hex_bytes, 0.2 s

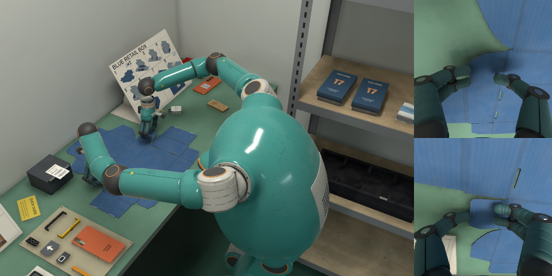R -254 1180 1477, -2 100 -5, -32 -5 -95, 37, tips 0 -30 131, 12 25 132, -12 25 132. L -417 1179 1209, 2 100 6, 50 -6 86, 36, tips 0 26 130, 12 -27 132, -12 -27 132. Base. Camera 1201, 0 63 78, 100 1 0

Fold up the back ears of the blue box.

7D98B56F776F7DA812D258008127EE8008008008008017F17FD8B86FD76F8007F5D568008008008008137F98008137F8800800800
